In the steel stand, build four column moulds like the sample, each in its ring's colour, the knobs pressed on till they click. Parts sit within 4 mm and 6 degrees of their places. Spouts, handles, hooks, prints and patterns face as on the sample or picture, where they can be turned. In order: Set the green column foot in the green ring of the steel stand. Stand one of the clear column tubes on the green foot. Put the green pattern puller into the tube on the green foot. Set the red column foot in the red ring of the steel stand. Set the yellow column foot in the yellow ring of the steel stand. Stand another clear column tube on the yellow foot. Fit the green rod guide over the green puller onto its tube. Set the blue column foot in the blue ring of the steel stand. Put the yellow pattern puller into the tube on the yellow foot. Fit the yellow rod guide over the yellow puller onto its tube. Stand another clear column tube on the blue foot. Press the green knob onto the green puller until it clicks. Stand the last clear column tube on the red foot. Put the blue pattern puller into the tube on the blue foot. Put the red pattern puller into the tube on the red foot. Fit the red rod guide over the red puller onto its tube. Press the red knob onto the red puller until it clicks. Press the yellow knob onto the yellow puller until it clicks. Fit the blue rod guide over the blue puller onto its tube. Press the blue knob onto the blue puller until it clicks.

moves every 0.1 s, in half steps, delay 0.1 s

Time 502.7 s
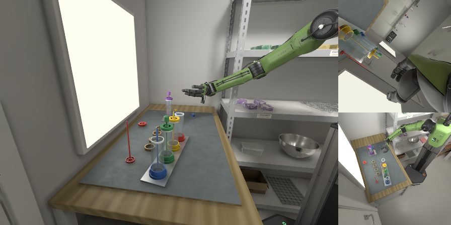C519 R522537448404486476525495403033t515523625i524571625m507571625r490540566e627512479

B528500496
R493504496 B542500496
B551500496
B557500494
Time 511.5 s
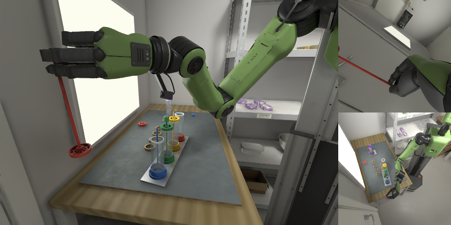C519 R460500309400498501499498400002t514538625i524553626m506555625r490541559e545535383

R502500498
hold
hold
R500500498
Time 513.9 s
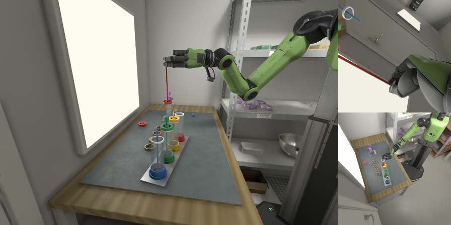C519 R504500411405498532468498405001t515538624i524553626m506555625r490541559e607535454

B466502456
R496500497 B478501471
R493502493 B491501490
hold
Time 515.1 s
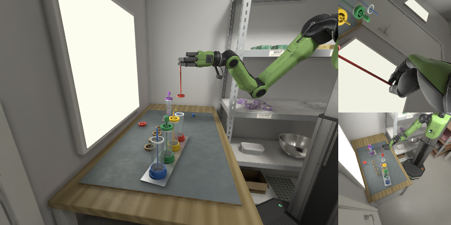C519 R514500431409499541459498409001t515538624i524553626m506555625r490541559e622535465

R502540498500496498500 B500500500
R501580496501494496500
R499588496501494496500
R499574496500494498500
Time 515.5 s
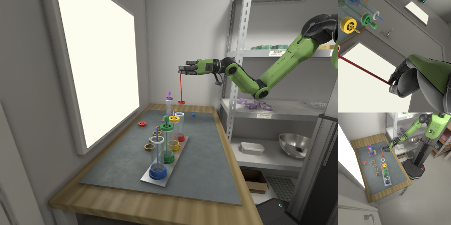C519 R514513430407500538462499407001t515538624i524553626m506555625r490541559e627538466

R500544498
hold
R502502498
hold
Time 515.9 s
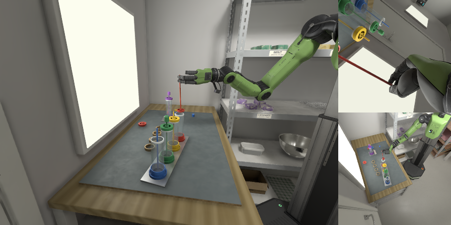C519 R514519430407500536464499407001t515538624i524553626m506555625r490541559e629540466

hold
hold
R500498502
hold
hold
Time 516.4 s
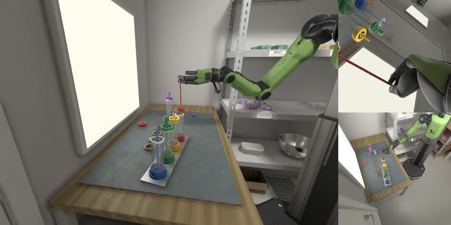C519 R514519430407501536464499407001t515538624i524553626m506555625r490541559e629540466

hold
R500502498497498504500
R499506496493494507500
R498508498
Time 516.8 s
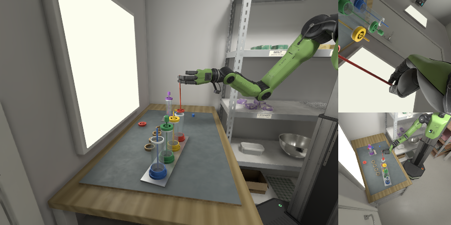C519 R513519430406499534466496406001t515538624i524553626m506555625r490541559e630540466

R500510500498498502500
R500514498
R500520498500498500500
R500536500
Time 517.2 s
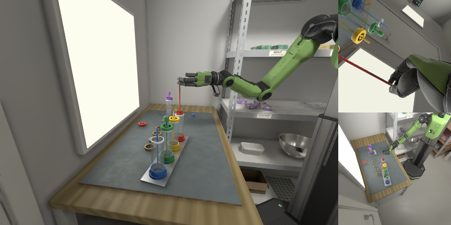C519 R513523430406499533467494406001t515538624i524553626m506555625r490541559e631540466

R502556500502496500500
R502576498
R502588500500496500500
R500590500
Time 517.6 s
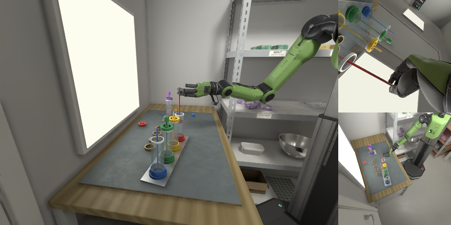C519 R513538430405498531469495405001t515538624i524553626m506555625r490541559e635543464

R500584498
R502570498
R502552498
R502534500500500500500
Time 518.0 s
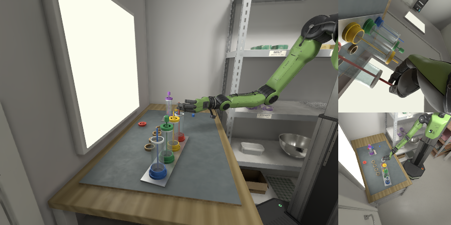C519 R513554429405498530470495405001t515538624i524553626m506555625r490541559e636544460

R502518500
R500508500
hold
hold
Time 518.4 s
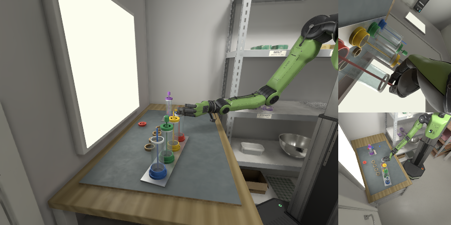C519 R514556429405498530470495405001t515538624i524553626m506555625r490541559e636545459

Rt501505499i499496499
Rt500502500i500499500m500499500
Rt500499500i500501500m500501500
Rt500498500i500503500m500503500
Rt500497500i500504500m500504500
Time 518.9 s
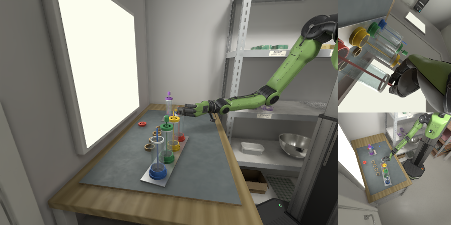C519 R514556429405498530470495405004t514536625i525554626m506556625r490541559e636545459

Rt500496500i500505500m500505500
Rt501489500i500514500m500511500r500499503
Rt501482500i500517500m500518500r500499505
Rt501477500i499521500m500523500r500499505
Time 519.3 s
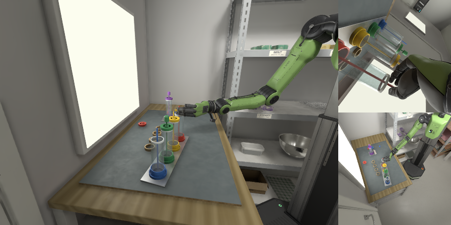C519 R514557430405498530470495405020t515529625i525564626m506565625r490541561e636545459

Ri499518499r500500504
Rt500491499
hold
hold
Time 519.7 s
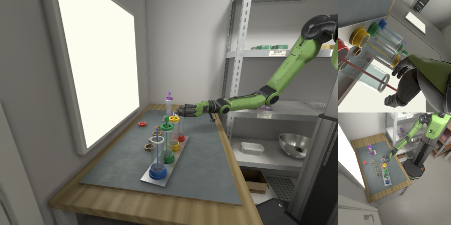C519 R514556430405498530470495405060t515510624i524584625m506585625r490540565e636545459

hold
R500494498
R500468498498500498500
R500442500497502493500
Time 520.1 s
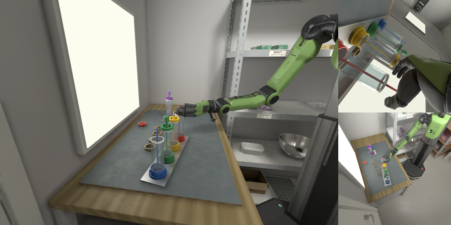C519 R513554429405499530470495405060t515509624i524585625m506585625r490540566e636544460

R497438504495506485500
R494448507491512476500
R490460510488516471500
R487470512486518471500
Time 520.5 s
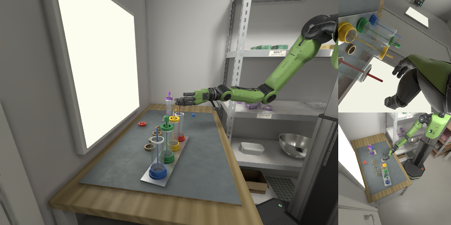C519 R512543431409517537462494408060t515509624i524585625m506585625r490540566e633542462

R487476514486520471500
R487478514485520472500
R487480514483520474500
R487482514482522476500
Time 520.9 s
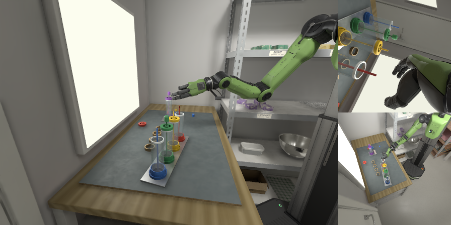C519 R510539434421540547447493416060t515509624i524585625m506585625r490540566e625539460

R485484515482522476500
R485486515482524478500
R487486516482524478500
R487486516482524480500
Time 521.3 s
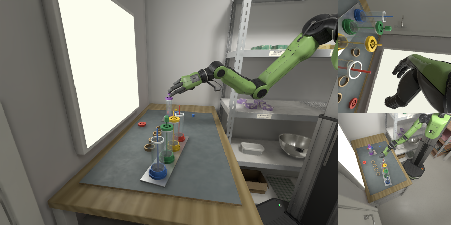C519 R508536438438559552432493427060t515509624i524585625m506585625r490540566e616534456

R484486517480524480500
R484486519481526482500
R483486521481526482500
R481486523481528484500
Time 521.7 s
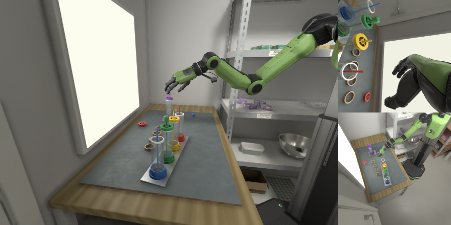C519 R505534442458575552418494443060t515509624i524585625m506585625r490540566e607527453

R481486525480528486500
R481486525482526488500
R489490516489516494500
R496496507
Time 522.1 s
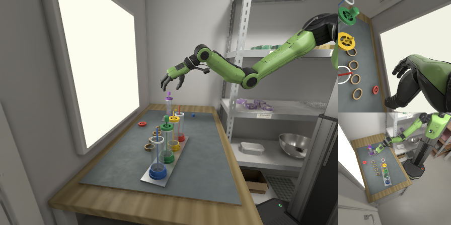C519 R502532447474584548409495459060t515509624i524585625m506585625r490540566e600520452

R500500502500500500500
hold
hold
B507500496
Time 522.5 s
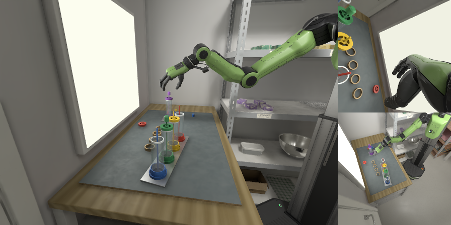C519 R502532447475584548409496459060t515509624i524585625m506585625r490540566e600519452

B519500490
B533499482
B544499475
R492506500 B553499472
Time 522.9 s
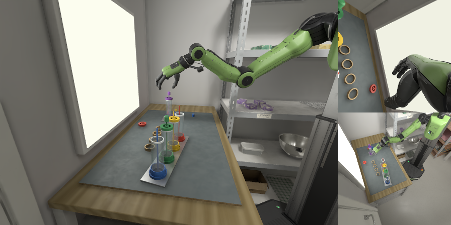C519 R492532452476584549407495464060t515509624i524585625m506585625r490540566e590520452

B559498469
B561498467
B560498469
R502500500 B556498472
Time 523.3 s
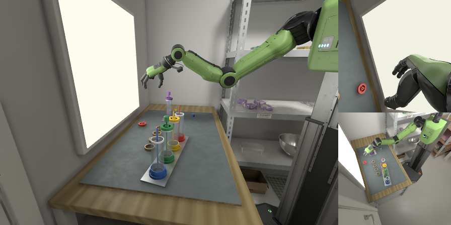C519 R472532463482584551404496473060t515509624i524585625m506585625r490540566e570520454

B549499474
R504498501500500500500 B539499480
B527499486
R506494499 B514500493
